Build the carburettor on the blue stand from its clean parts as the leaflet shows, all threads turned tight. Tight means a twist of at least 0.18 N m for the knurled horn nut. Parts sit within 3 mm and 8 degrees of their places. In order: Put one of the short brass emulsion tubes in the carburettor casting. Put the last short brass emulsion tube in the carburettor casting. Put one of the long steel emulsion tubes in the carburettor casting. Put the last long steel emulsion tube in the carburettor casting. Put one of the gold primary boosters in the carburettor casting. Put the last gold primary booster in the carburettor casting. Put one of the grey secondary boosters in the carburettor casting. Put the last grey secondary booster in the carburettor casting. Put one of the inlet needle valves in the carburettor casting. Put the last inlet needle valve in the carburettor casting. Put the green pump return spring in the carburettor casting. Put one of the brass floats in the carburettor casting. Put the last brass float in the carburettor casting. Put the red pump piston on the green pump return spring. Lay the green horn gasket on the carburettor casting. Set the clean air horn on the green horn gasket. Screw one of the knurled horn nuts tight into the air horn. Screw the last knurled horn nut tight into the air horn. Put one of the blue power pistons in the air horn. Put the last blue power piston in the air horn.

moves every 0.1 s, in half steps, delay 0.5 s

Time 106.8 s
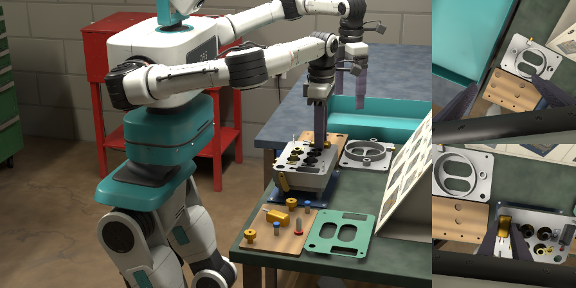C523 R558678664500600500468500405027e509608607 L585666715500600500526500403128e551609781

hold
R499488498
R498474496500502500507
R493462486500504500500
R484458468500508500500
R473464442500512500500
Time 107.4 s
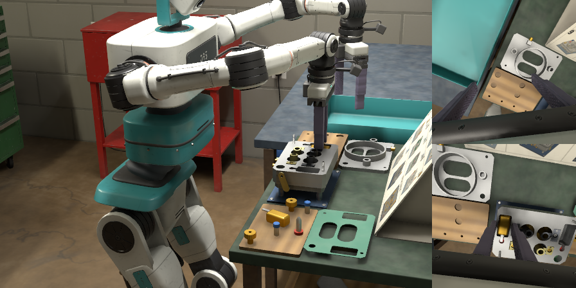C523 R558678664500600500468500405035e509608607 L585666715500600500526500403128e551609781

R463476423498512501500e456482432
R460488413498512501500e449488427
R459500411500512500500e445496427
R456508410501512502500
R457512412499512503500
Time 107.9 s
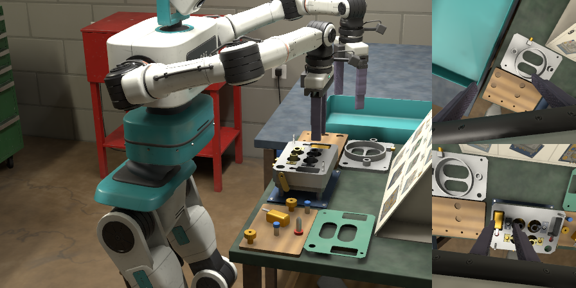C523 R555670659501600500464500407042e506604604 L585666715500600500526500403128e551609781

R460518413499512503500
R458524414498512501500
R458528414498512501500
R459532415499512503500
R461538419501512502500e433520460
